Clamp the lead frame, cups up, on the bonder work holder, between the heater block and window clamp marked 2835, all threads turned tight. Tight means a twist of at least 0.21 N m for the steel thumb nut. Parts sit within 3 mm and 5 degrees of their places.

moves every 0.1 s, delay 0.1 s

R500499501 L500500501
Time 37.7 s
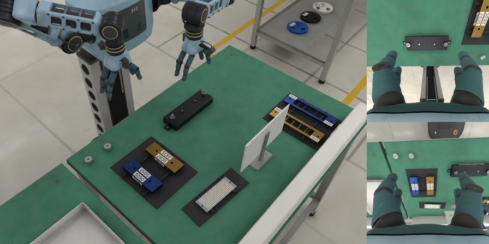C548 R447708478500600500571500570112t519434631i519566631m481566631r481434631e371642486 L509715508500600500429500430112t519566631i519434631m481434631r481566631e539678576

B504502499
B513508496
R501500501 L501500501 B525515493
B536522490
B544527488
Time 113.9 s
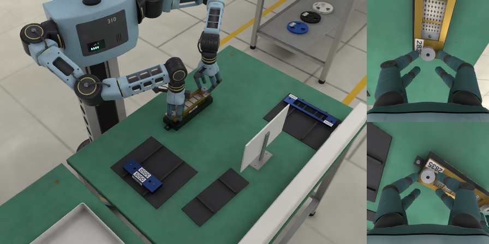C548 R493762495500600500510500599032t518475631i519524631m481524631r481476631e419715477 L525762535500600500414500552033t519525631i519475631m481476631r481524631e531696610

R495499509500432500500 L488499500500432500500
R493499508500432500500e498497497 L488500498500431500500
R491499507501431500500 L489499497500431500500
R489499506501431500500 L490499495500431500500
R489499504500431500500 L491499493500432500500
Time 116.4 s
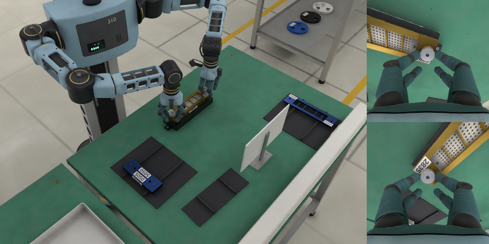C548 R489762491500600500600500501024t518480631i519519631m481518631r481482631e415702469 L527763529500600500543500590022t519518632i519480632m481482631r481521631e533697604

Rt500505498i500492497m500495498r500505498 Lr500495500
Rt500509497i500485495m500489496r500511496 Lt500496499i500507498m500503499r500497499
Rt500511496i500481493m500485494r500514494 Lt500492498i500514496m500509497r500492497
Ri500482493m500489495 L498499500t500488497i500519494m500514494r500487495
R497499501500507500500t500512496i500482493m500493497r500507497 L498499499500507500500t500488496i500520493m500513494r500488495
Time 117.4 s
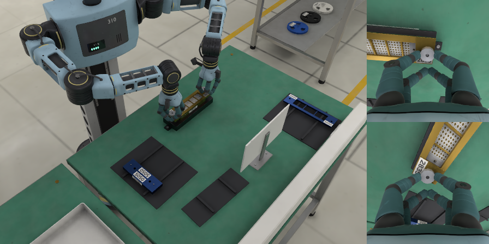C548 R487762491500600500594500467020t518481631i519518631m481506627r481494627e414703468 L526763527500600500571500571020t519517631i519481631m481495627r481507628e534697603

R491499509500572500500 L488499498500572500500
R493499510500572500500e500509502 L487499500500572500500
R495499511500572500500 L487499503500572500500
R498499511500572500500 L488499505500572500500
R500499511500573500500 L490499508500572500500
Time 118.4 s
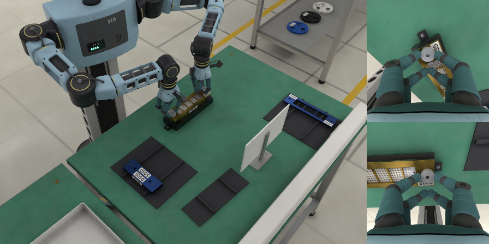C548 R486763499499600500421499438020t518481631i519518631m481506627r481494627e415708471 L519763529500600500522500402020t519518631i519481631m481495627r481507628e533698604

R509499502500573499500 L503499512500571500500
R510499499500573500500 L505499511500571499500
R509499497500572500500 L507499509500572499500
R508499495499572500500 L509499507500572499500
R506499495499559500500t500506498i500491497m500497499r500503499 L508499505500559500500t500493498i500509497m500502499r500498499
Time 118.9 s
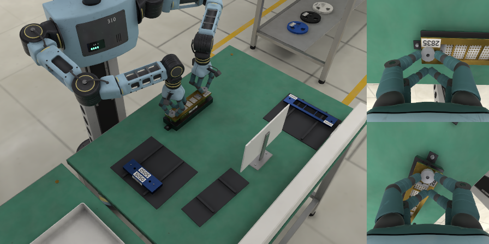C548 R491763499500600501409499541020t518481631i519518631m481506627r481494627e418712475 L520763534500600500424500435020t519518631i519482631m481495627r481507628e532696609

R503499496500536500500t500501500i500500499m500501500r500500499 L505498503500536500500t500501500i500501500m500499500r500499500
R500499498500516500500t500498500i500502500m500502500r500498500 Lt500502500i500498500m500498500r500502500
Rt500496500i500504500m500504500r500496500 Lt500504500i500496500m500496500r500504500
Rt500493500i500505500m500511502r500489502 Lt500506499i500493499m500488501r500511501
Rt501494500m500513503r500487503 Lt499506499m500486502r500512502
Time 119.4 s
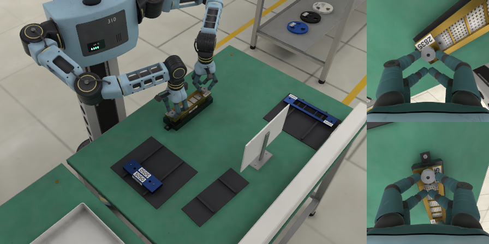C548 R493762498499600501443499582028t518478631i519522631m481509628r481491627e419712476 L522762535500600500402500483028t519522632i519479631m481492628r481510628e531696610

Rt501498500i500502500m500512503r500489503 Lt500502500i500498500m500487503r500511503
Rt500501500m500508502r500492502 Lt500499500r500507502
Rm500505501 Lm500495501r500505501
Rt500501500r500497501 Lm500497501
Rm500502500
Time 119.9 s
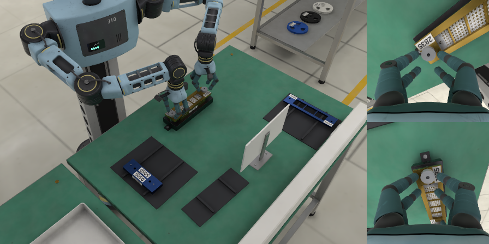C548 R493762498499600500443499582033t518475631i519525631m481524631r481476631e419712476 L522762535500600500402500482033t519525631i519475631m481476631r481524631e531696610

hold
Rr500499500
hold
R498500501500495499500 L497500500500489500500
R498500503500486499500 L493500499500468499500
R497500503499478499500 L491500497500455499500
R496500503499474500500 L491500497500455500500
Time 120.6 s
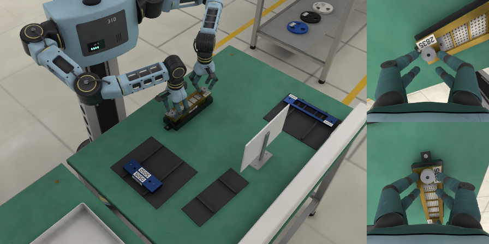C548 R492763498500600500435500576033t519475631i519525631m481524631r481475631e419712476 L521763535500600500407500462033t519525631i519475631m481476631r481524631e531696610

R496500502500477500500t500505500i500494500m500495500r500505500 L494500498500467500500t500495500i500505500m500506500r500496500
R497500502500486500500 L497500499500482500500
R498499501t500505500i500494500m500495500r500505500 Lt500495500i500505500m500506500r500496500
Rt500505500i500494500m500495500r500505500 L499499500500498500500t500501500i500505500m500506500r500496500
Rt500501500i500499499m500495500r500505500 Lt500501500i500501500m500505500r500496501
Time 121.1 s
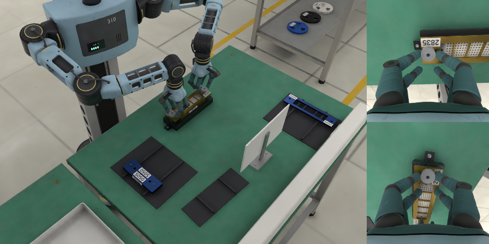C548 R492763499500600500419500558024t519480631i519520632m481520631r481480631e419712476 L520763534500600500427500431026t519521631i519479631m481481631r481520631e532697609

Rm500495500r500505500 Lm500506500r500496501
Rt500500499m500495500r500505500 Lm500506500r500495500
Rm500495500r500505500 Lm500506500r500494500
Ri500499500m500495500r500505500 Lm500506500r500494500
Rm500495500r500505500 Lm500506500r500495500
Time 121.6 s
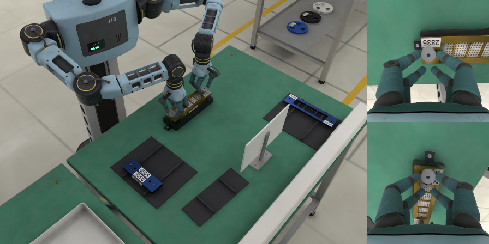C548 R492763499500600500419500559025t519480631i519521631m481512631r481488631e419712475 L520763534500600500428500431027t519523631i519480632m481490631r481514631e532697609

Rm500495500r500505500 Lm500505500r500494500
Rm500495500r500505500 Lr500494500
Rm500495500r500505500 Lr500494500
Rt500512496i500480493m500484491r500516491 Lt500487496i500520493m500518490r500483491
Rt500523489i500464480m500469477r500531477 Lt500475489i500536480m500534475r500468476
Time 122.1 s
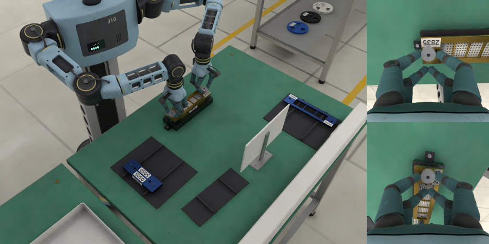C548 R492763499500600500419500559022t519481630i519519631m481506631r481494631e419712475 L520763534500600500428500431024t519521631i519481631m481495632r481506632e532697609

Rt500531483i500455468m500461464r500540464 Lt500468482i500545467m500542461r500460462
R499499499500508500500 L500499501500508500500t500469483i500544468m500541462r500461464
R501499498500522500500i500456468m500462465 L502499501500522499500i500544468m500541462
R502499496500536500500 L504499502500534499500r500461465
R503499495500543500500 L506499502500541499500t500471485
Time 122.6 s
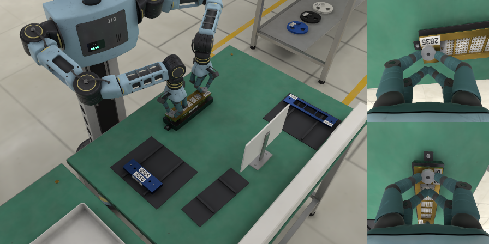C548 R492763498500600500433500574019t518483630i519518631m481504630r481495630e419712476 L520763535500600501415501447019t519518629i519483631m481496631r481505630e532697609

R502499494500545500500 L506498501499544500500
R501499494500546500500 L506498500499544500500
R501499495500539500500 L505499499499539500500
R500499496500528500500 L503499499500528500500
R499498498499516499500 L501499500500516500500t499474488i500541472m500539467r500464470
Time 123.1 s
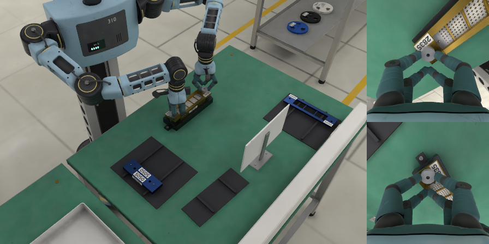C548 R494763496500600500487500599019t518483630i519518631m481504630r481495630e419713477 L523763535500600500400500502019t519518629i519483631m481496631r481505630e531696610

R499498499499508499500 Lt499472485i500544467m500541462r500461465
L498499500500503500500
R498499500
hold
hold
L500499500500512500500
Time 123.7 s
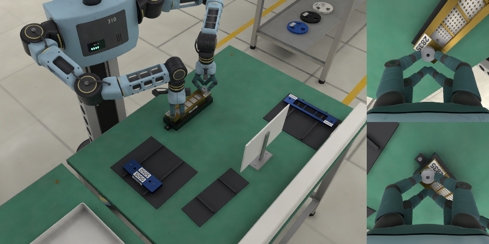C548 R494763495500600500493500600019t517483630i519518631m481504630r481495630e419713477 L523763535500600500400500508019t519518629i519483631m481496631r481505630e531696610

L502499500500522500500
L503499499500530500500
L503499499500531500500
L502499499500526500500
L500499499500518500500
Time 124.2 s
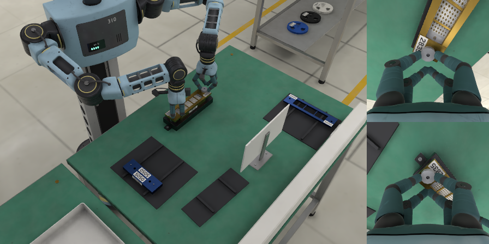C548 R494763495500600500493500600019t517483630i519518631m481504630r481495630e419713477 L525763535500600500407500536019t519518629i519483631m481496631r481505630e531696610

L499499500500510500500
R499499500500501500500
hold
Ri499456468
Ri499456468
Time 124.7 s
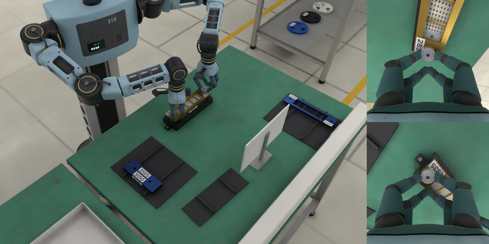C548 R494763495500600500493500600019t517483630i519518631m481504630r481495630e419713477 L525763535500600500413500550019t519518629i519483631m481496631r481505630e531696610

Rt501523489i499464479m500469476r500532476 Lt499478491i500536478m500534474r500468476
Rt500508497i499486495m500488494r500512494 Lt500492498i500514495m500513494r500488494
Rt500499500i500501500m500501500r500499500 Lt500501500i500499500m500499500r500501500
Rt500497500i500503500m500503500r500497500 L498499500t500503500i500497500m500497500r500503500
R498499501t500495500i500504500m500504500r500495500 L498499500500501500500t500505500i500496500m500495500r500504500
Rt501486500i500513499m500520500r500479500 Lt499515501i500488500m500478500r500520500
Rt501488501i500512500m500520501 Lt499512501i500488499r500520500
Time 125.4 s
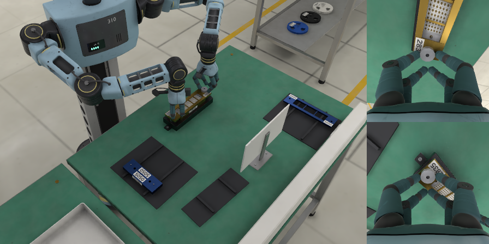C548 R494763495500600500493500600028t517478630i519522631m481509630r481490631e419713477 L525763535500600500414500551029t519523630i519478631m481491631r481510631e531696610

Rt501495501i500505500m500516500 Lt499505501i500494500
Rt501501501m500508500r500493500 Lt500498500i500499500m500492499
Rm500504500 Lt500497500i500502500
R499498500r500498500 L499498500
R499492500 L499492500r500501500
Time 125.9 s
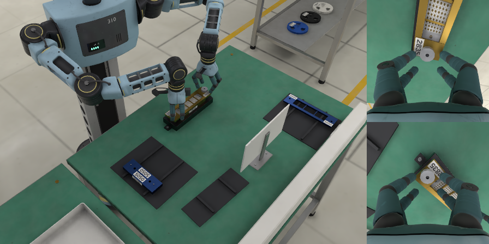C548 R494763496500600500494500600043t519471631i519530631m481528631r481472631e419713477 L525763535500600500414500551043t519529631i519470631m481471631r481528631e531696610

R498485500 L499485501
R496477498 L501477503
R493471495 L503471506
R487467488e493482485 L510467513
R481465481e486481479 L516465519
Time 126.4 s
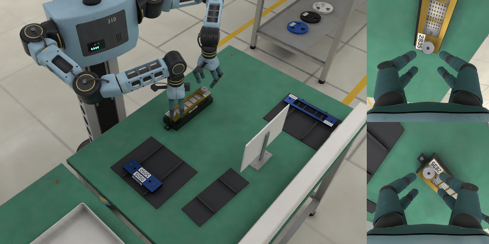C548 R492753494501600500494500600043t519471631i519530631m481529631r481471631e418709474 L527753537500600500414500551042t519529631i519471631m481471631r481529631e530694613

R479470479e484480478 L518470520
R482476483e487482483 L514476518
R489486489e492487490 L509486511
Re497492496
R498498499 L501498501500500500500
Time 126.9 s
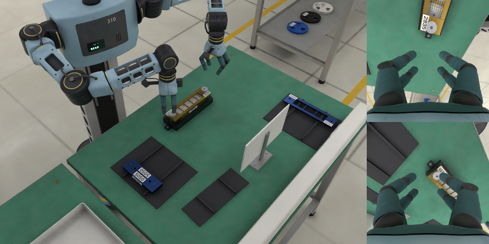C548 R486744487501600500494500600043t519471631i519530631m481529631r481471631e413703467 L533744543500600500414500551042t519529631i519471631m481471631r481529631e527691619

L499499500
hold
hold
hold
hold
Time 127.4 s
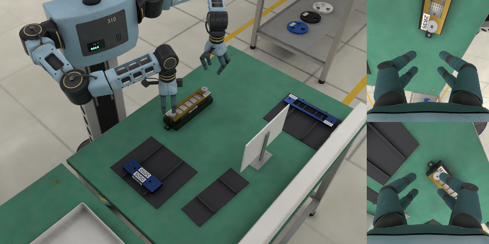C548 R486744487500600500494500600043t519471631i519530631m481529631r481471631e413702467 L533744543500600500414500551042t519529631i519471631m481471631r481529631e527691619

L498499500
hold
hold
hold
hold
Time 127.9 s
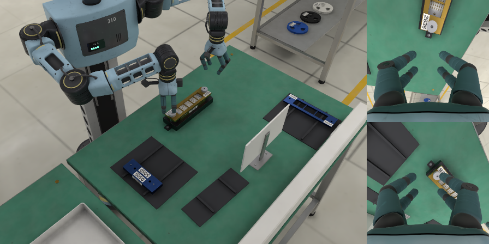C548 R486744487500600500494500600043t519471631i519530631m481529631r481471631e413702467 L533744543500600500414500551042t519529631i519471631m481471631r481529631e527691619

done
